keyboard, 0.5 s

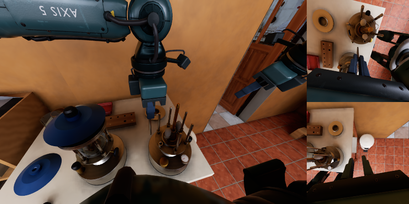R 302 197 284, -20 90 38, 88 0 48, 25. L -9 211 204, -1 100 0, 20 0 -98, 7. Base. Camera 488, 0 64 77, 100 0 0

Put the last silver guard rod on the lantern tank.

L> d31 f11 s18 e3 x7
